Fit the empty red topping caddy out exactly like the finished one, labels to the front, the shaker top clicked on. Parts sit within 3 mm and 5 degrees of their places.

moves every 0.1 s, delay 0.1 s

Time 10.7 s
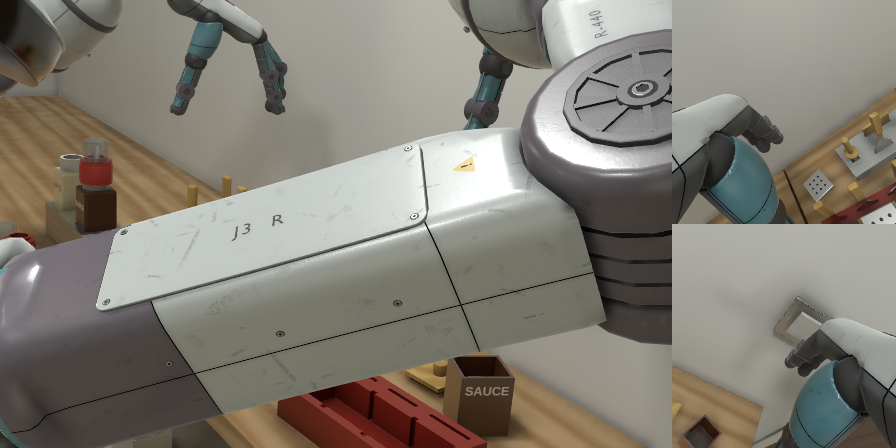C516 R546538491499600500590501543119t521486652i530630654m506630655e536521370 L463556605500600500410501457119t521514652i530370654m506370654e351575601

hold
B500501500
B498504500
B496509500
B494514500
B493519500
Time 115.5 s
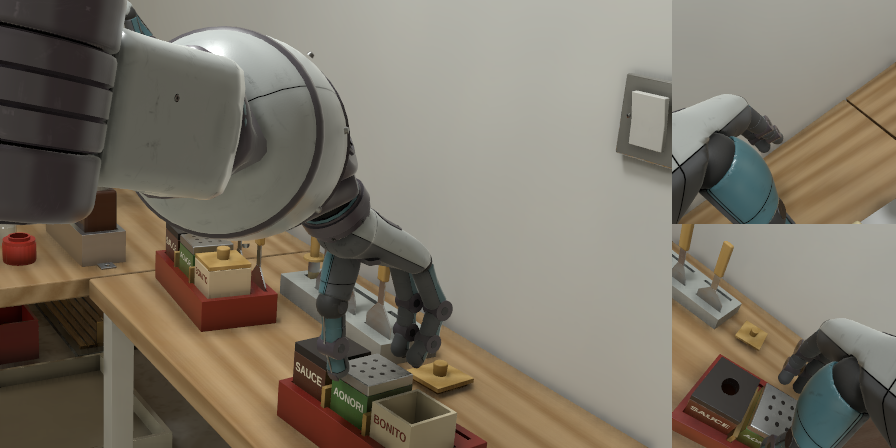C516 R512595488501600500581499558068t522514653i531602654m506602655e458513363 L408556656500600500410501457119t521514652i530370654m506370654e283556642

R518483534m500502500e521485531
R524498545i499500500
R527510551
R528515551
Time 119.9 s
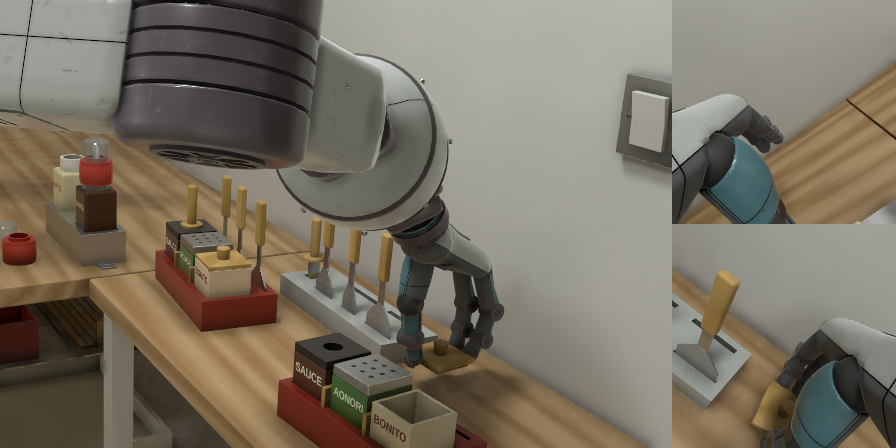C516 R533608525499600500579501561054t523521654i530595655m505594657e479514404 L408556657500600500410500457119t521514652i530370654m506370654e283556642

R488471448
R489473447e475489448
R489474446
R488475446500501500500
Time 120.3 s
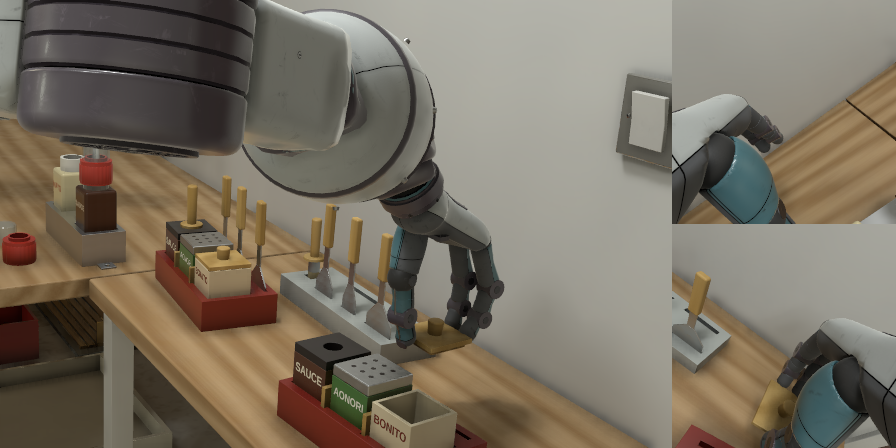C516 R528595505499600500580501560054t523521654i530595655m505594657e470509383 L408556656501600500410501457119t521514652i530370654m506370654e283556642

R487478445
R488484445
R490504453e472507464
R492524464e480508476
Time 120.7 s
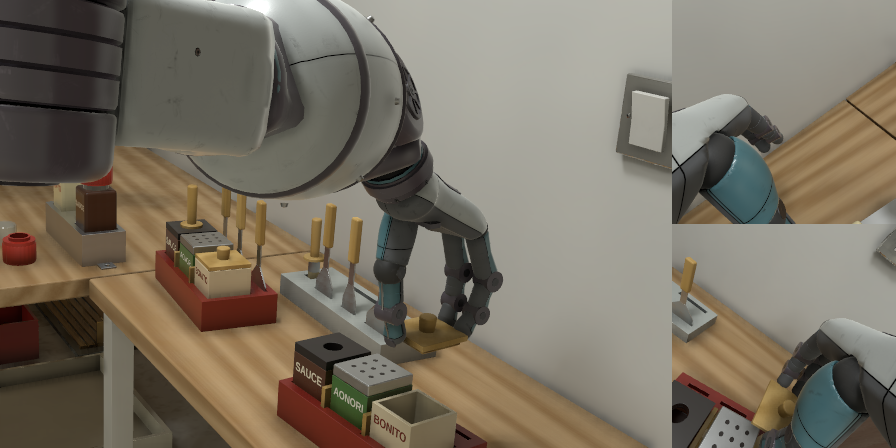C516 R523586484500600500580500559054t523521654i530595655m505594657e457510363 L408556656501600500410501457119t521514652i530370654m506370654e283556642

R495532480e491510490
R499525492
R500514499
R500506500
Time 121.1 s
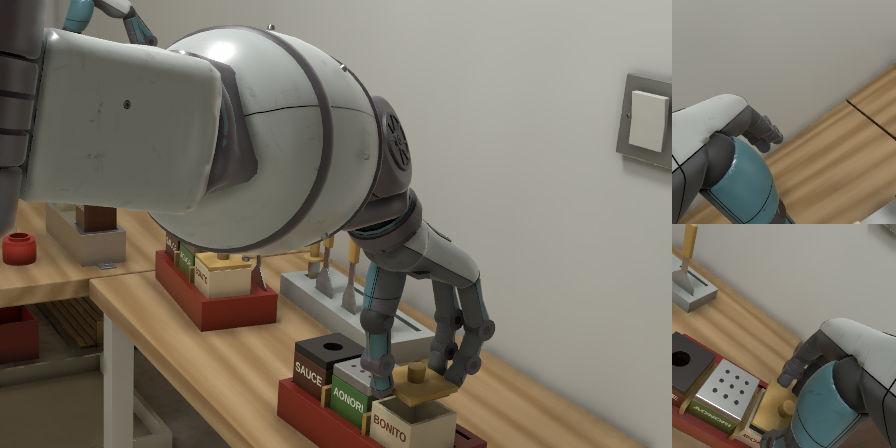C516 R521594474499600500580500559054t523521654i530595655m505594657e452513356 L408556656501600500410501457119t521514652i530370654m506370654e283556642

hold
hold
hold
R501502501499500500500
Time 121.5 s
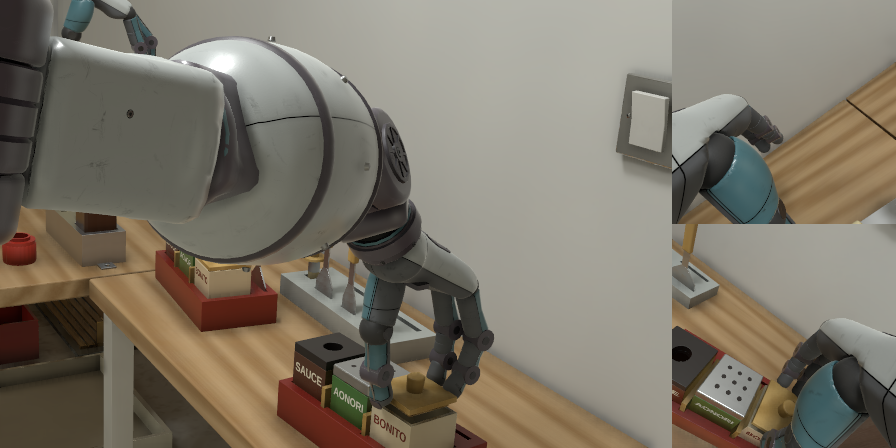C516 R521597474499600500580501559054t523521654i530595655m505594657e452514356 L408556656500600500410501457119t521514652i530370654m506370654e283556642

R501504502498499499500
R501504502
R501503501
R500503500
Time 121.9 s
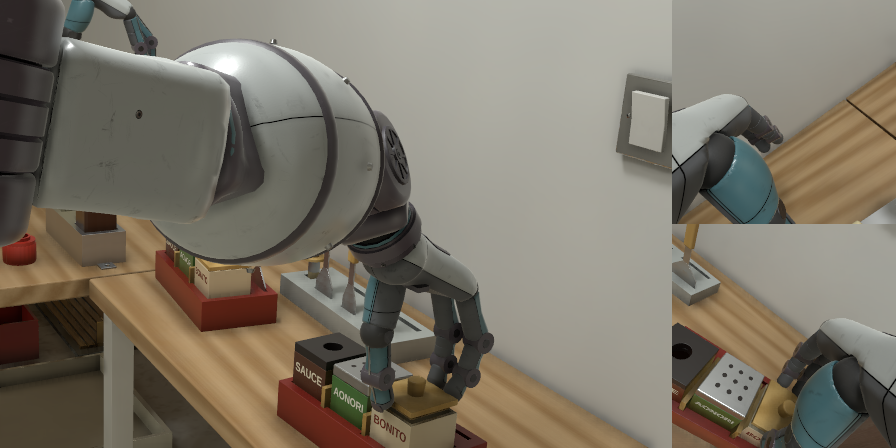C516 R521598474500600498580501560054t523521654i530595655m505594657e453514357 L408556656500600500410500457119t521514652i530370654m506370654e283556642

R500505500
R500505500
R500505500
hold
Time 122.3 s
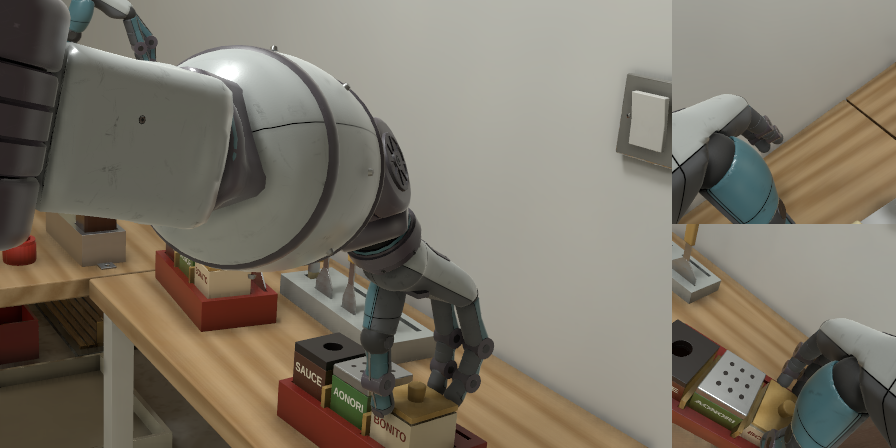C516 R521599474500600498580501560054t523521654i530595655m505594657e453514358 L408556656500600500410501457119t521514652i530370654m506370654e283556642

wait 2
Rt500506500i500497500m500496500
R500500500t500502500i500499500m500499500
Rt500499500i500501500m500501500
hold
Rt500499500i500501500m500501500
R500499500t500499500i500501500m500501500
R500492500t500497500i500503500m500503500
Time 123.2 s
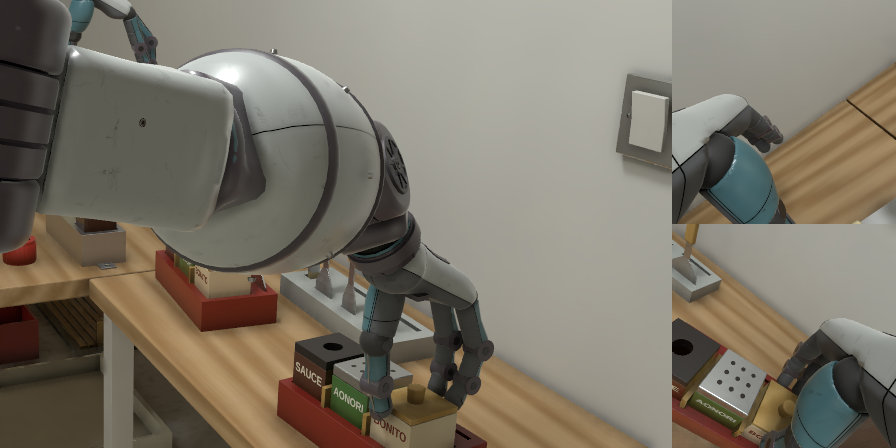C516 R521600474500600498580501560057t523519654i530596655m505596657e453514358 L408556656500600500410501457119t521514652i530370654m506370654e283556642

R500484500t500494500i500506500m500507499
R500476500t499492499i500508499m501509498
R500471500t499494499e497489497
R500460501t499498500m501503499
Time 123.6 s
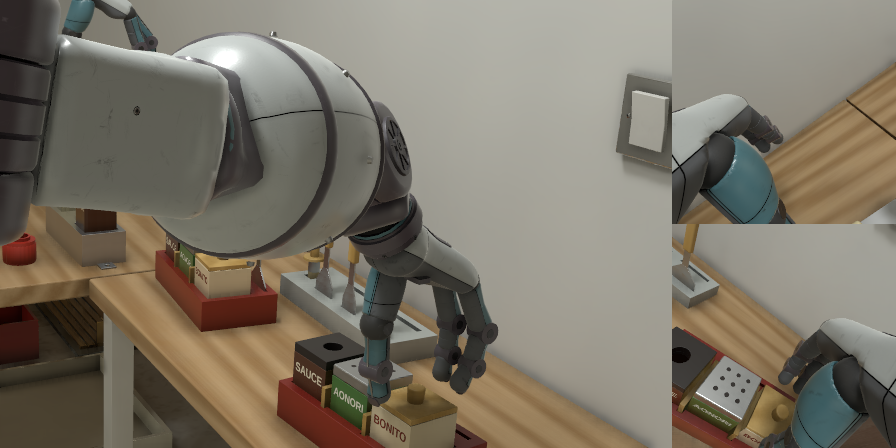C516 R521594474500600498580501560068t523514654i530602655m505602656e452513357 L408556656500600500410501457119t521514652i530370654m506370654e283556642

R500452501t499500500
R500451501i500499500
R500460500i500499500
R501483500
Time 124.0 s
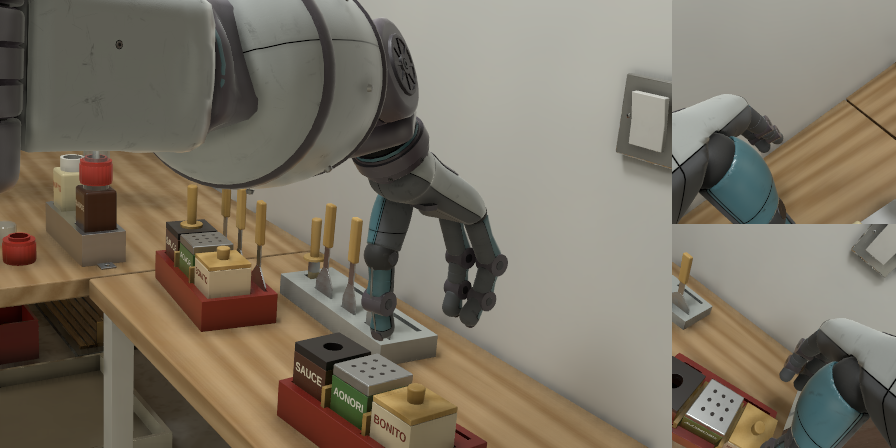C516 R521579475500600498580501560074t522511654i530605655m506605655e450509355 L408556656501600500410501457119t521514652i530370654m506370654e283556642

R501504500m500499500
R500513500
hold
hold
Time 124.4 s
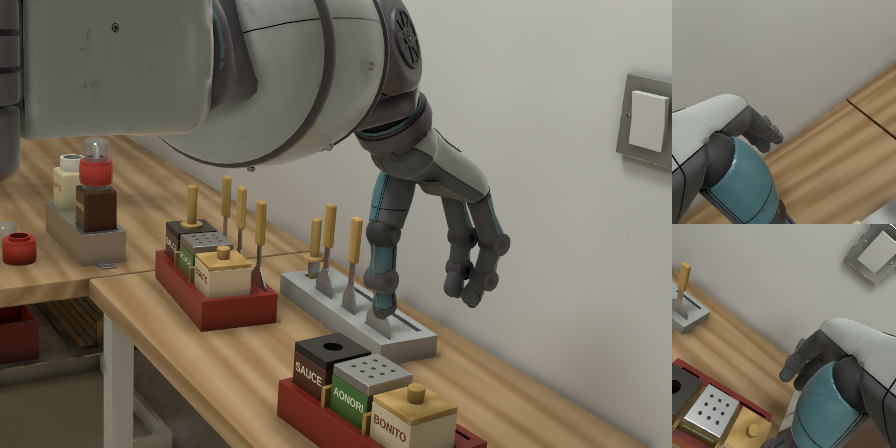C516 R521574474500600498580501560073t522511653i530604655m506605655e450509355 L408556656500600500410501457119t521514652i530370654m506370654e283556642

hold
hold
R501493500t500503500i500496500m500496500e499495500
R501487502t500506500i500493500m500493500e501492503
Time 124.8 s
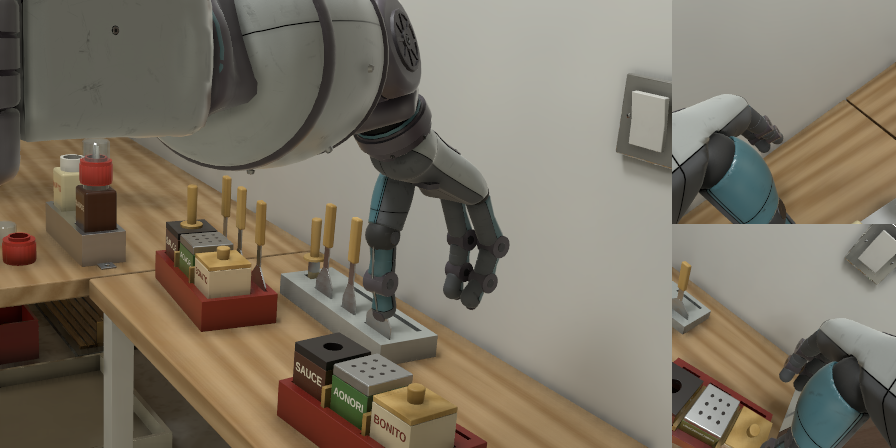C516 R521575474500600498580501560072t522511653i530604655m506604655e450509355 L408556656500600500410501457119t521514652i530370654m506370654e283556642

R500482515500501500500t500510500i500490500m500490500
R497485529500502500500t500511500i500489500m500489500
R498489544500502500500t500510500i500489500m500489500
R498497551500503500500t500510500i500489500m500489500e528484539
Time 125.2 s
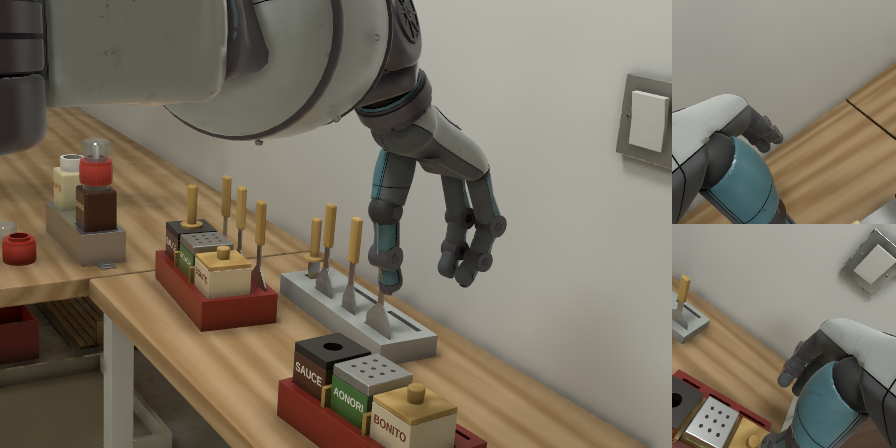C516 R521569480500600498581501559054t522520653i530594655m506594655e453505359 L408556656500600500410501457119t521514652i530370654m506370654e283556642

R498503554500503501500t500510500i500495500m500494500
R497503554500503500500t500503500i500495500m500495500
R497504554500503500500t500504500e526491546
R497503554t500501499m500498499e524491548
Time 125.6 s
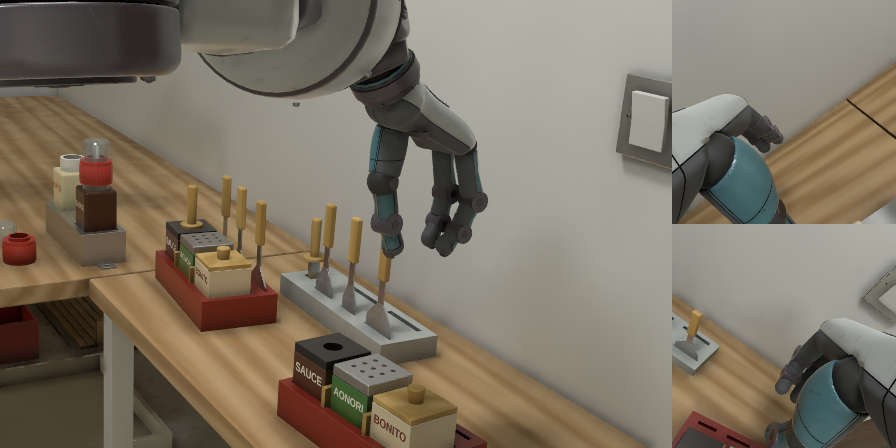C516 R520569501499600498583502556033t522531654i530585655m506584655e465500376 L408556656500600500410500457119t521514652i530370654m506370654e283556642

R497504554501502500500t500508498i500495499m500497499e522492550
R497503554501503500500t500501500i500499500m500500499e520494551
R497505554501503499500t500500501i500501500m500501500e518495553
R497506553500503499500e516498552
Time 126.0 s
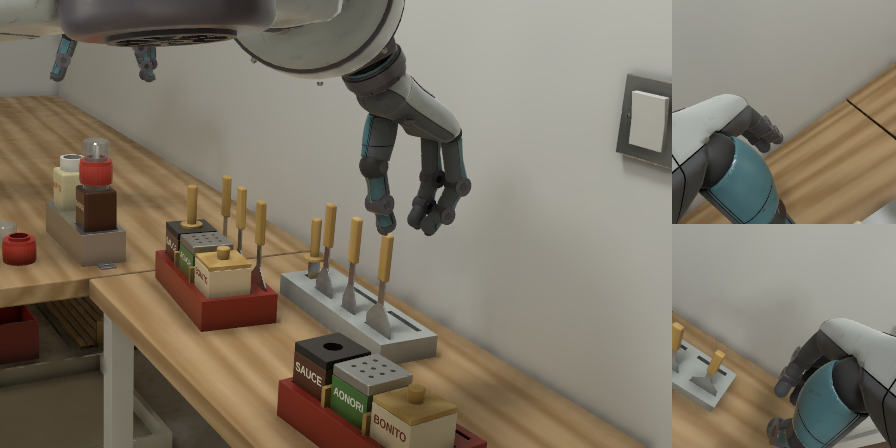C516 R519570522499600499585502553025t522535652i530580654m506581654e474496396 L408556656500600500410500457119t521514652i530370654m506370654e283556642

R497507549e513499549
R498510543501502500500e509502542
R499514529501502500500
R499514516
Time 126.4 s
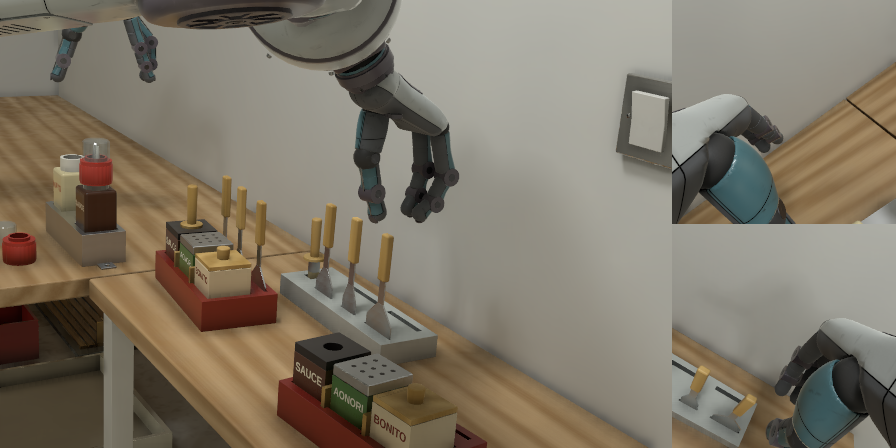C516 R518573542499600499587502550029t522533654i530582654m506583654e480496416 L408556657500600500410500457119t521514652i530370654m506370654e283556642

R500508505
hold
hold
hold
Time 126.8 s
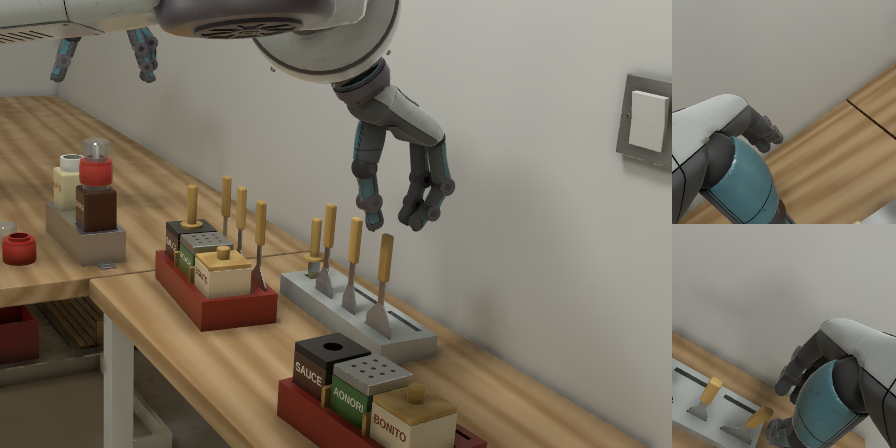C516 R518577547499600499587501549029t522533654i530582654m506583654e481498420 L408556656500600500410500457119t521514652i530370654m506370654e283556642

hold
R500506501i500501500m500501500
R500512500
R499519500
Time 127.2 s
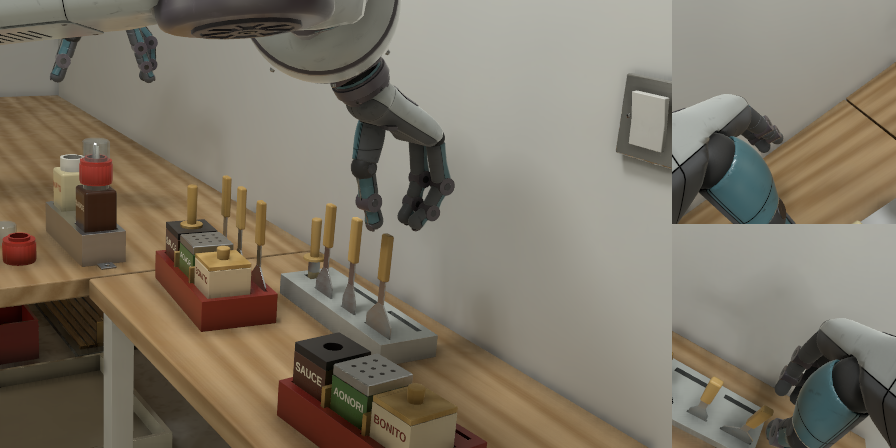C516 R518577547499600499587501549029t522533654i530583654m506583654e481498420 L408556656501600500410501457119t521514652i530370654m506370654e283556642

R499522500e502510502
R498521500e502509502
R499516500500499499500e501506501
R499509500e500503499
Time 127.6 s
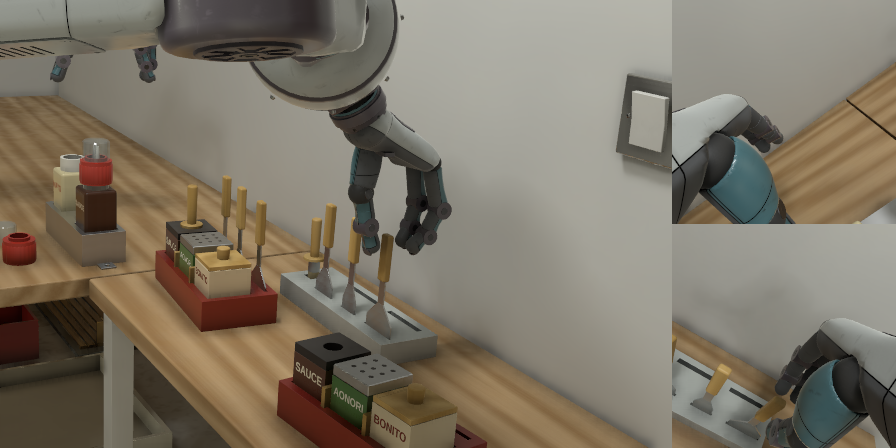C516 R517585547499600499587501549030t522533654i530583654m506583654e482502421 L408556656500600500410501457119t521514652i530370654m506370654e283556642

hold
hold
hold
hold
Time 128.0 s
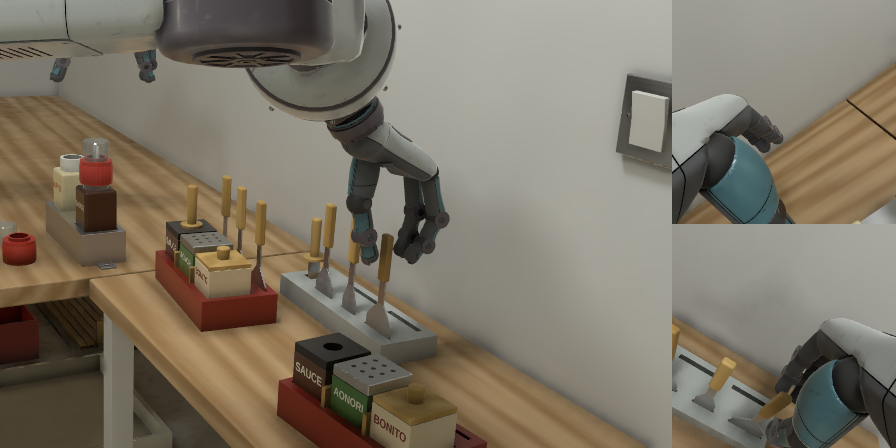C516 R517588547500600499587501550030t522533654i530583654m506584654e482503421 L408556656500600500410500457119t521514652i530370654m506370654e283556642

hold
Rt507507500i500496500
Rt507505501i501495500
Rt506506501i501495500
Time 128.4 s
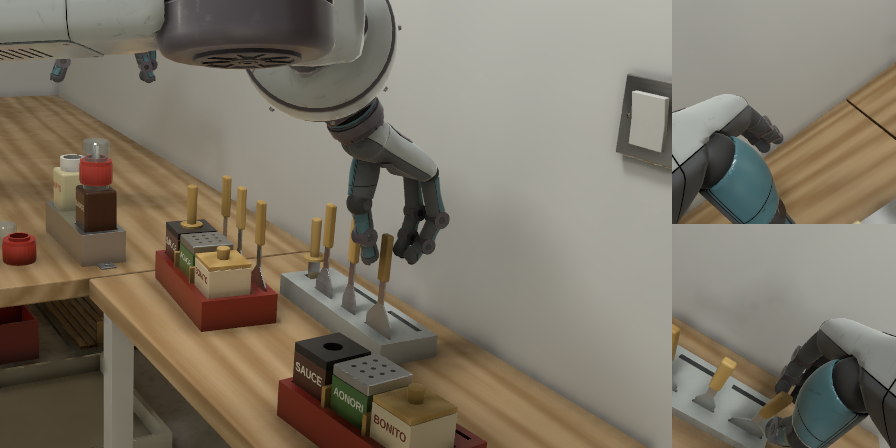C516 R517588547500600499587501550026t525536654i530582655m506584654e482502421 L408556656500600500410500457119t521514652i530370654m506370654e283556642

Rt503507500i500494499
Rt501509499i500493499
Ri499493498
Ri500493498
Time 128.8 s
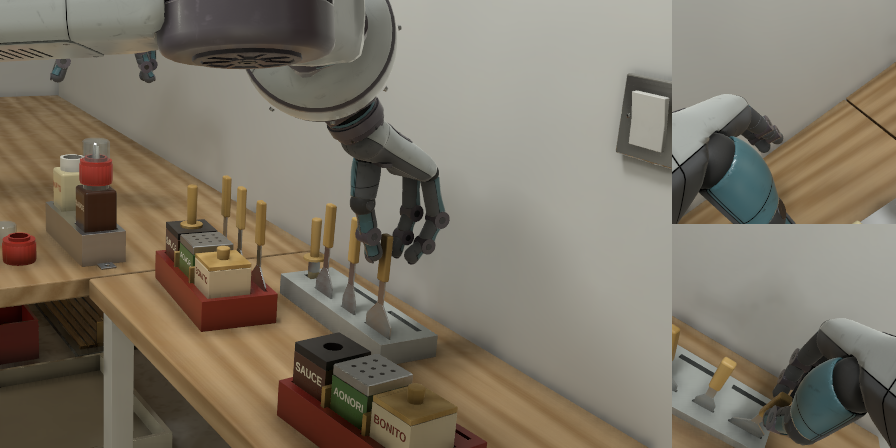C516 R517588547500600499587501550014t529545654i531574654m506584654e482502421 L408556656500600500410500457119t521514652i530370654m506370654e283556642

Rt501503499i499493498
Rt501506498
Rt502508497i499493498
Rt502511497i500492497
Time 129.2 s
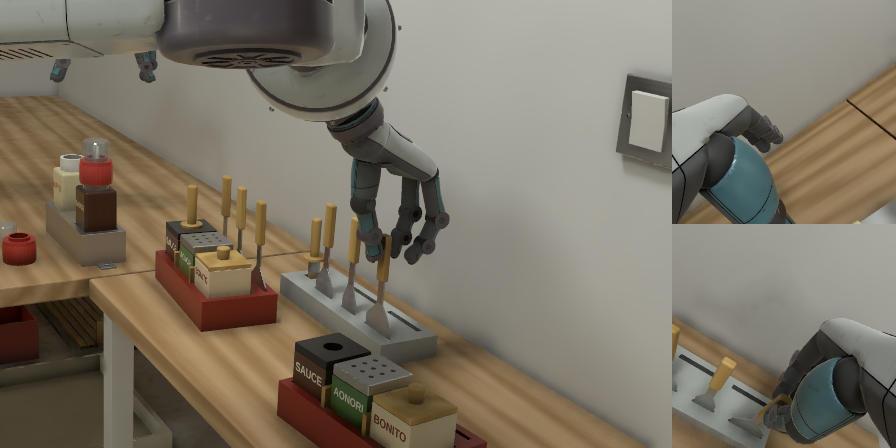C516 R517588547500600499587501550012t529545654i530571653m506584654e482502421 L408556656500600500410501457119t521514652i530370654m506370654e283556642

Rt502513496
Rt502512497i500491497
R500496500
R500489500
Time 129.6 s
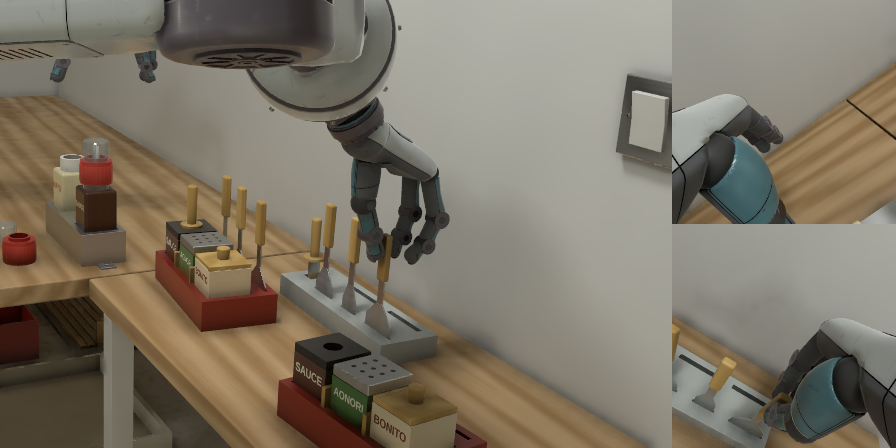C516 R517588547500600499587501550011t530547654i531572653m506584654e482502421 L408556656500600500410501457119t521514652i530370654m506370654e283556642

R500480499
R501474496
R504474485e495486482
R507479468501498500500e492490466
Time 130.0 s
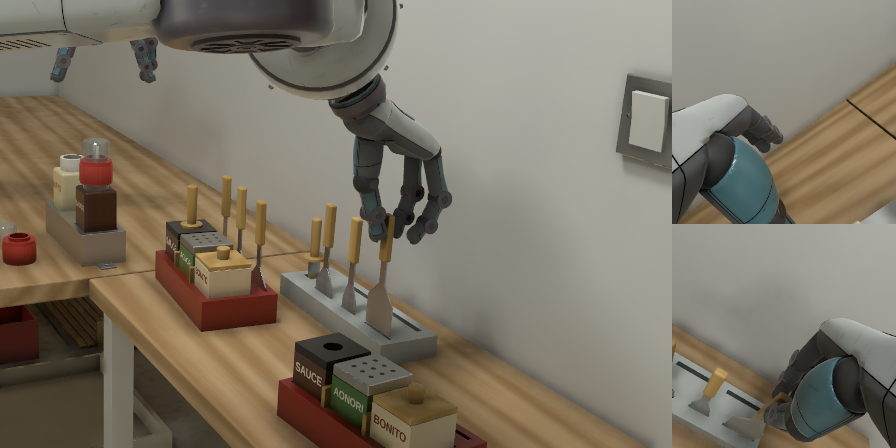C516 R518579546500600499587501550011t530547654i531572654m506584654e481500420 L408556656500600500410501457119t521514652i530370654m506370654e283556642

R510485452501497500500e489496452
R512488445501497500500e486501446
R513493443500497500500e485504447
R513496444500497500500e483506448
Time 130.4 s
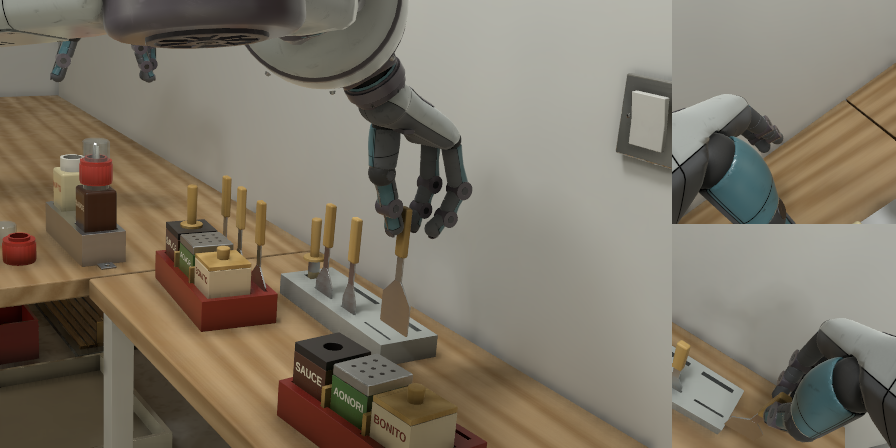C516 R522574527500600500585500553011t530547654i531572654m506584654e477497403 L408556656501600500410501457119t521514652i530370654m506370654e283556642

R513496445500497500500e480506450
R513496445500497499500e478506451 Le500499501
R512496444500497499500e476507453
R512497443500496500500e475509456
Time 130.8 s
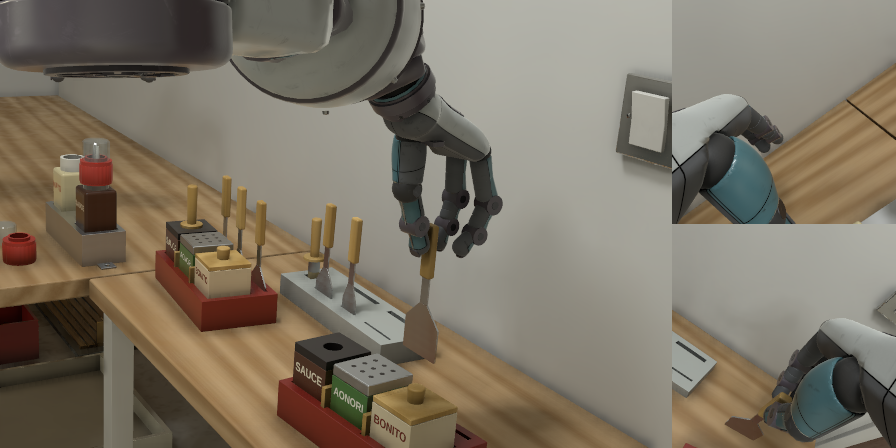C516 R527572505502600501583498556011t530547654i531572654m506584654e469500382 L408556656501600500410501457119t521514652i530370654m506370654e283556642

R513497445500497500500
R511505449500497500500
R509512462
R506516479
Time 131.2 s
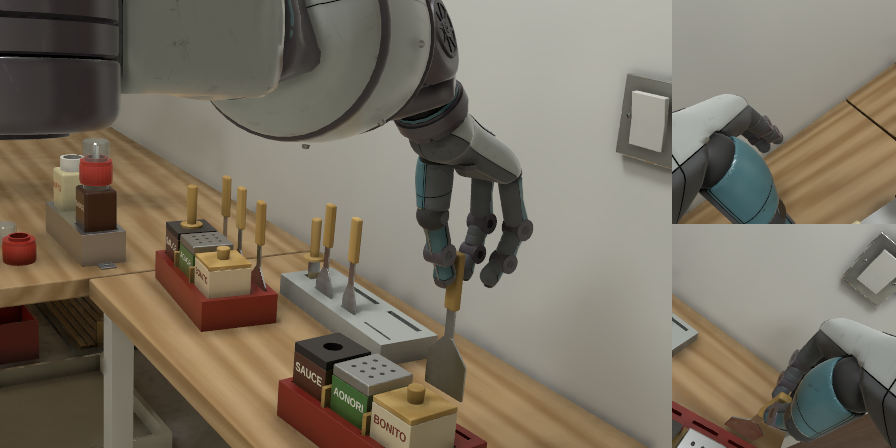C516 R531572483502600501580498560011t530547654i531572654m506584654e459505365 L408556656501600500410501457119t521514652i530370654m506370654e283556642

R502515493
hold
hold
hold
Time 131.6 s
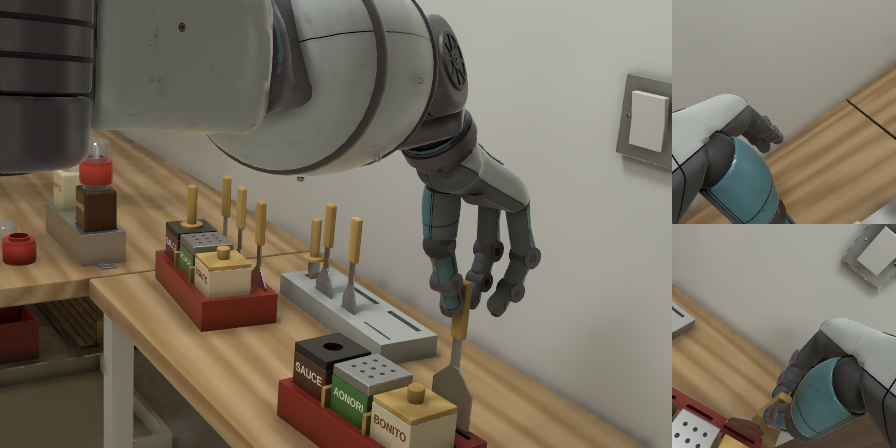C516 R532577480502600501580498560011t530547654i531572654m506584654e456508362 L408556656500600500410500457119t521514652i530370654m506370654e283556642

hold
R501501499
R501503498
hold
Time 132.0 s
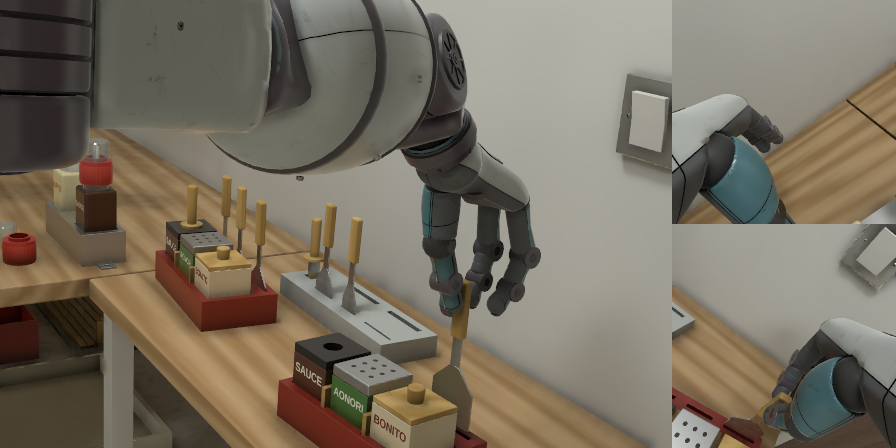C516 R532577480502600501580498560011t530547654i531572654m506584654e456508362 L408556656500600500410501457119t521514652i530370654m506370654e283556642

R500503499500499500500
R500503500
R500505500
R500504500
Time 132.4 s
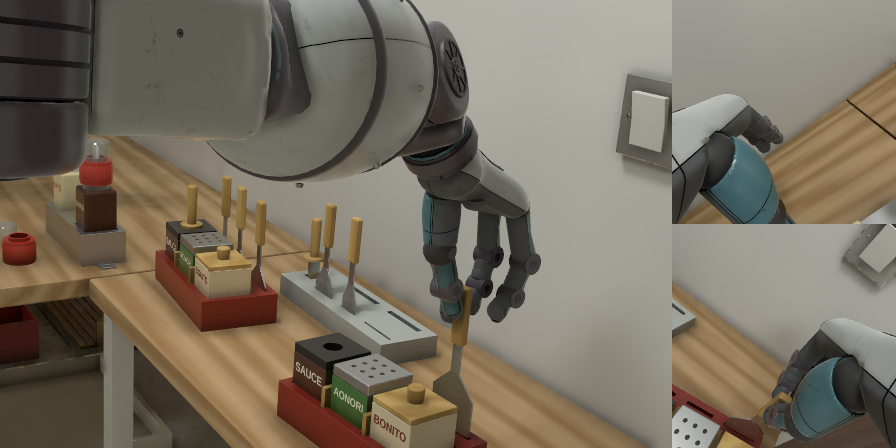C516 R532579479502600501579498561011t530547654i531572654m506584654e456508362 L408556656500600500410501457119t521514652i530370654m506370654e283556642

R500504500
hold
hold
R500500500
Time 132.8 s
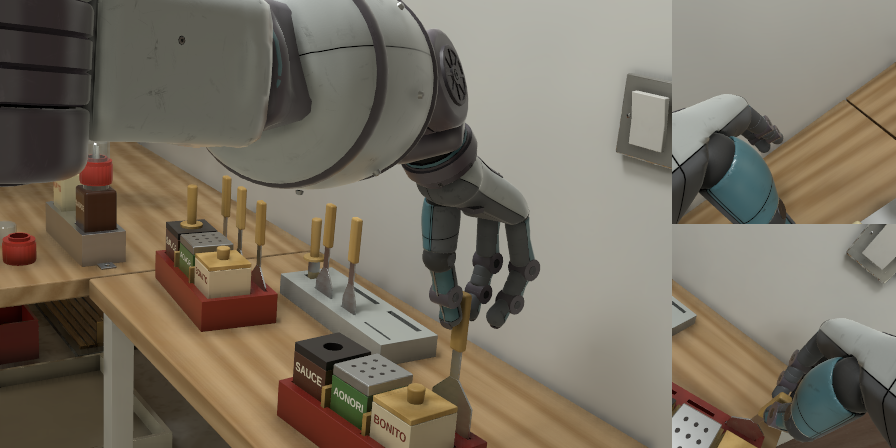C516 R532580479502600501579498561011t530547654i531572654m506584654e456509362 L408556656500600500410500457119t521514652i530370654m506370654e283556642

Re501495501
hold
hold
hold
R500504500500501500500
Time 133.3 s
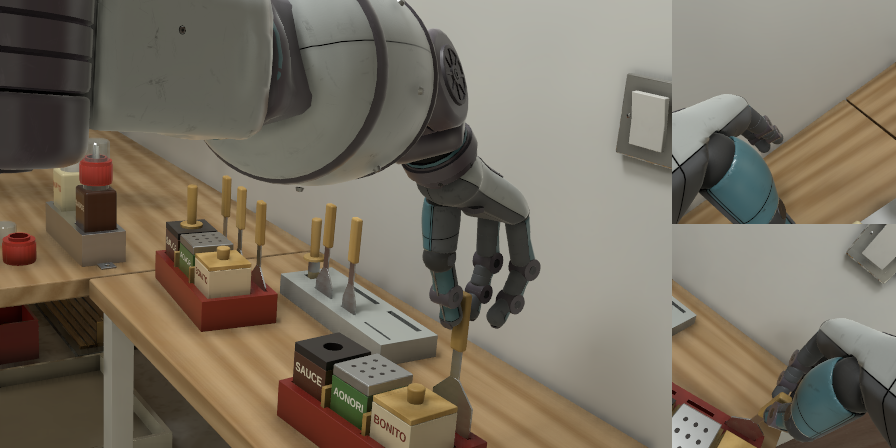C516 R532580479502600501579498561011t530547654i531572654m506584654e456507362 L408556656500600500410500457119t521514652i530370654m506370654e283556642

R500508500500503500500
R500512501500503500500
R500513501500503500500
R500513501500503500500
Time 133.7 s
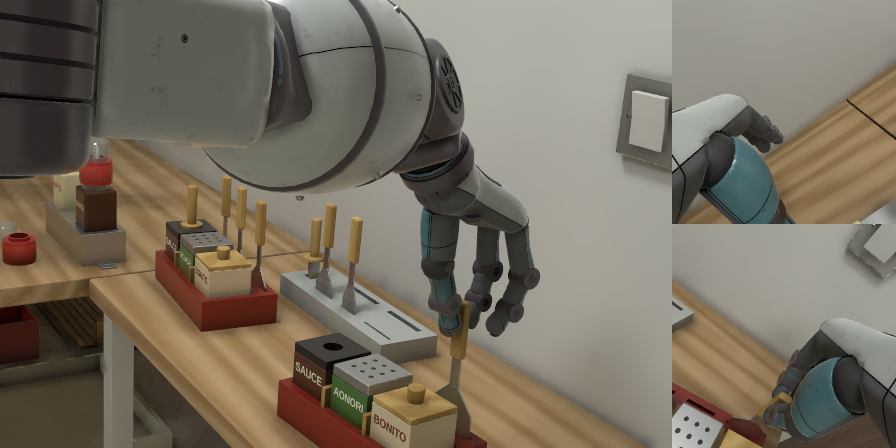C516 R532583480502600501581498559011t530547654i531572654m506584654e457508362 L408556656500600500410501457119t521514652i530370654m506370654e283556642

R500510500500503500500
R500506500
hold
hold
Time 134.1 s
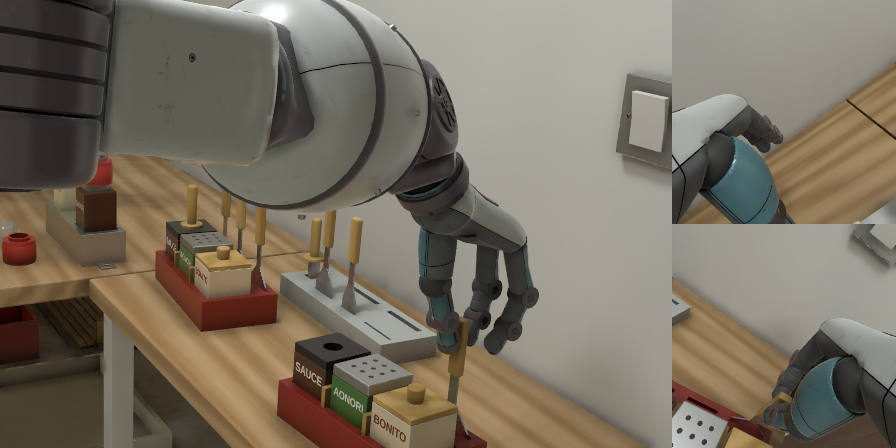C516 R532587480502600501583498556011t530547654i531572654m506584654e457510363 L408556656500600500410500457119t521514652i530370654m506370654e283556642

hold
Rt505494500i500504500
Rt508495499i499504500
Rt508496498i499504500
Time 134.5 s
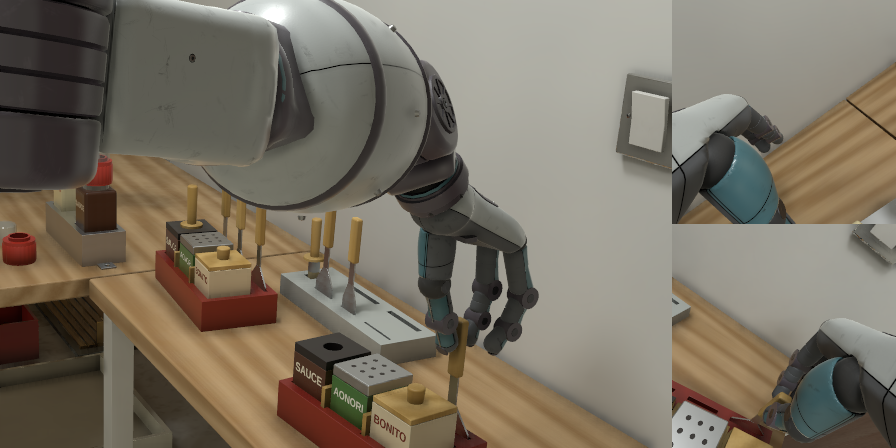C516 R532587480502600501583498556013t532545654i531574654m506584654e457510363 L408556656500600500410501457119t521514652i530370654m506370654e283556642

Rt502494500i499504500
Rt495494501i500504500
Rt493496501i500503501
Rt494499501
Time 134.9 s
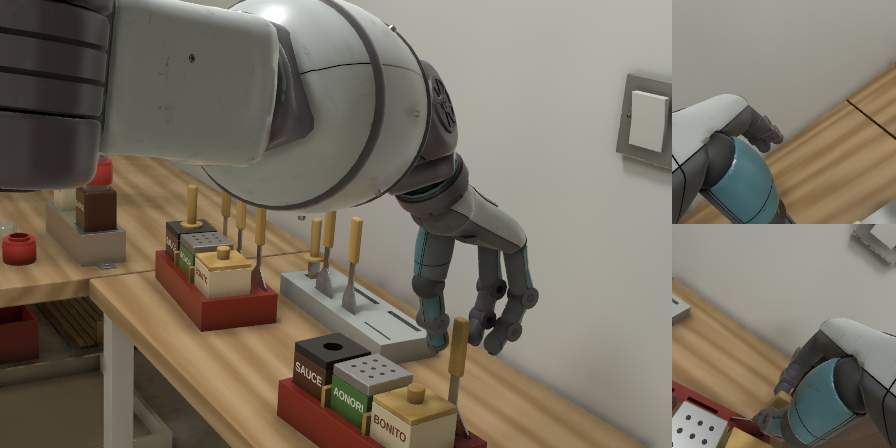C516 R532587480502600501583498556021t536539653i530578653m506584654e457510363 L408556656500600500410501457119t521514652i530370654m506370654e283556642

Rt497501500i500500501
hold
hold
R500492500t491497499i500501500m500497500
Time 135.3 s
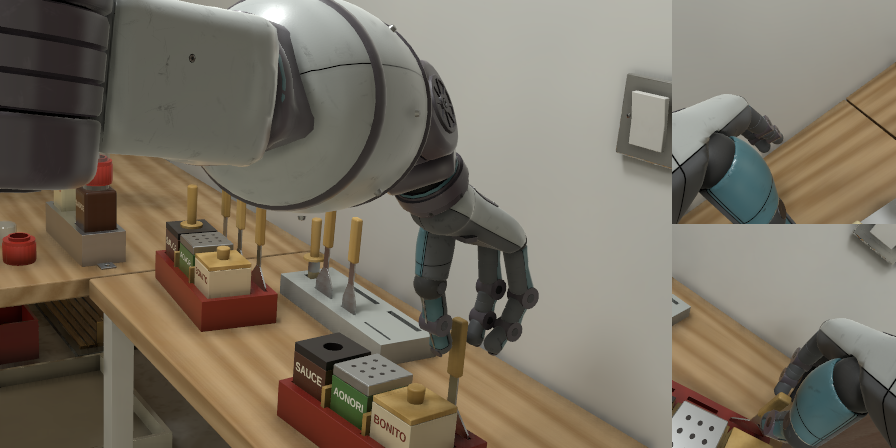C516 R532587480502600501583498556023t530538654i530579655m506584654e457510363 L408556656500600500410500457119t521514652i530370654m506370654e283556642

R500484500
R500475500
R499472500
R500462500e497487498 Le501500500
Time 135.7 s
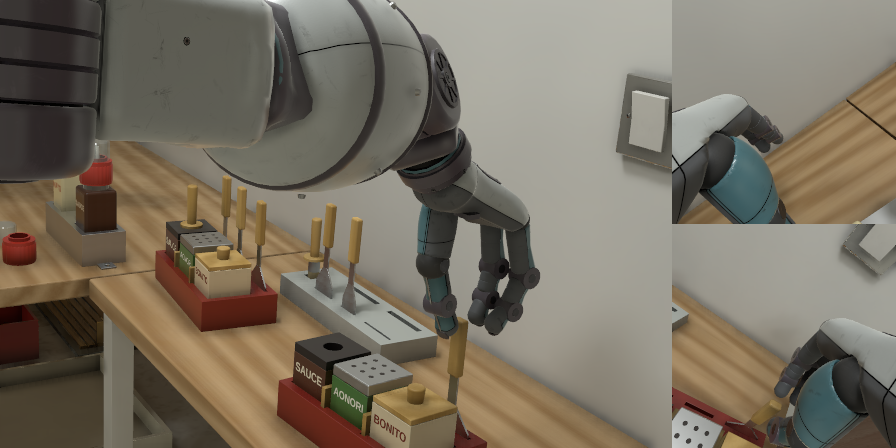C516 R533580480502600501583498556025t522536653i530580655m506581654e457508362 L408556656500600500410501457119t521514652i530370654m506370654e283556642

R500455500e497483500
R500451500
R500458500
R501480500
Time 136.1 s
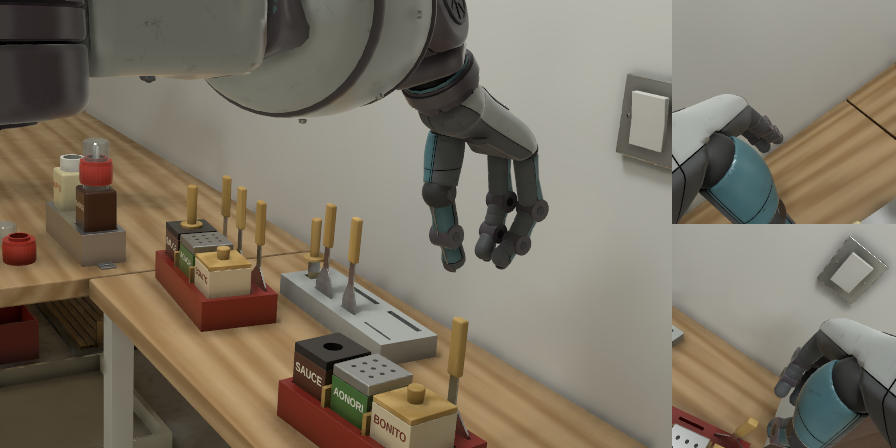C516 R532562480502600501583498556025t521535653i530580655m506581654e455503362 L408556656500600500410501457119t521514652i530370654m506370654e283556642

R501504500
R500513500
R500507500500499500500
hold
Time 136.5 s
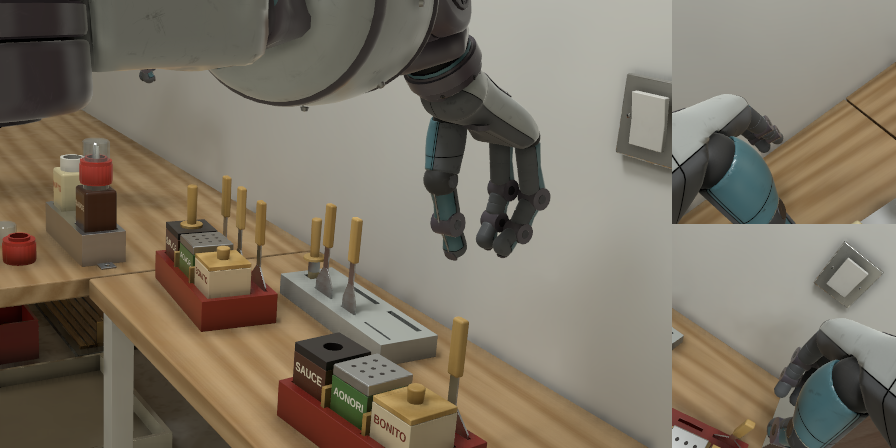C516 R533562480502600501583498556025t521535653i530580655m506581654e455503362 L408556656500600500410500457119t521514652i530370654m506370654e283556642

hold
hold
hold
R501493500t500498500i500502500m500502500
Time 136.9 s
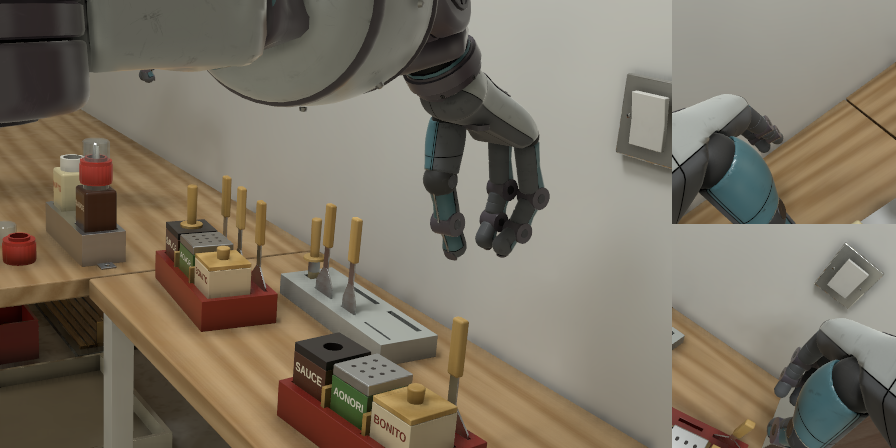C516 R532562480502600501582498557025t521535653i530580655m506581654e455503362 L408556656501600500410501457119t521514652i530370654m506370654e283556642

R499485503
R494482518500501500500e507488512
R488488535e514485522
R484498548499501500500e520485531
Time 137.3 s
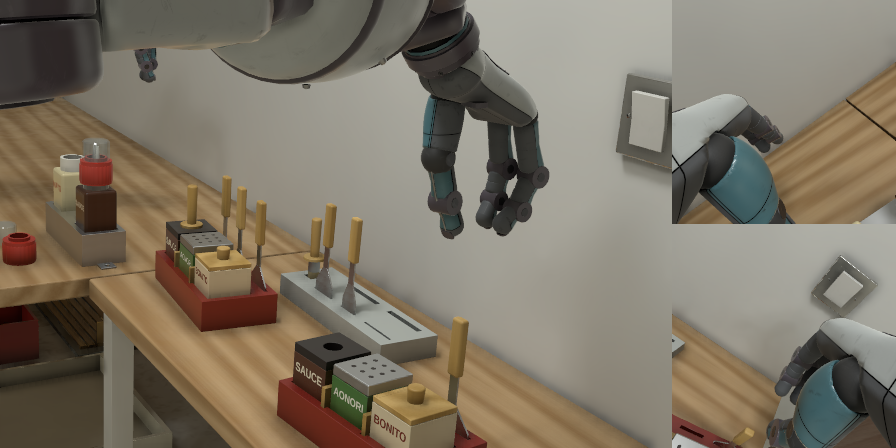C516 R531557484502600501583498556029t521533653i530582655m506582654e456501363 L408556656500600500410501457119t521514652i530370654m506370654e283556642

R482505554e522488535
R481510555500501500500e523488541
R481511554500501501500
R481510554500502501500
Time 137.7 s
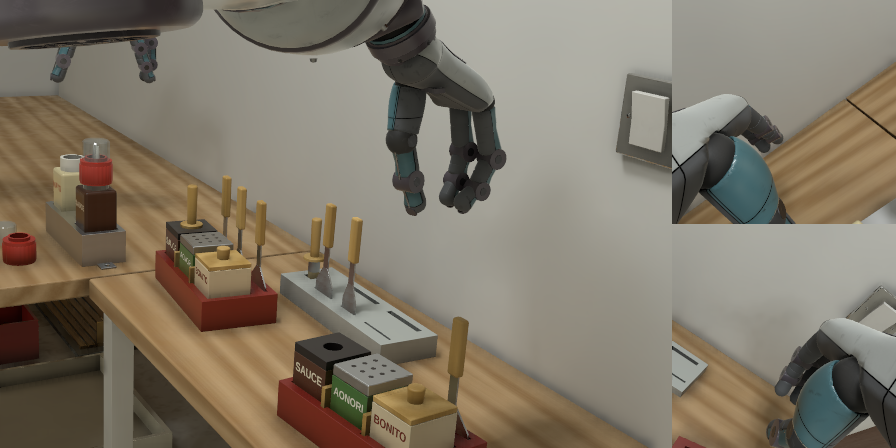C516 R524559505502600500584499555029t521533653i530582655m506583654e465496377 L408556656500600500410500457119t521514652i530370654m506370654e283556642

R481509555e521493548
R481510555500501500500e519493550
R482510555500501500500e517494550
R481512554e515496551
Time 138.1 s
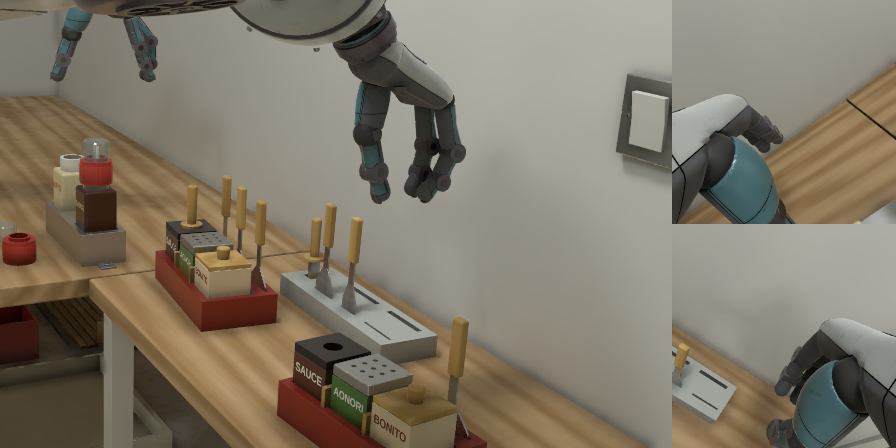C516 R516563527501600499585500553029t521533653i530582655m506583654e473492396 L408556656500600500410500457119t521514652i530370654m506370654e283556642

R482508555501501500500e513497552
R481511554500501500500e511498553
R482509554500501500500e509500554
R481511554500501500500e507502555
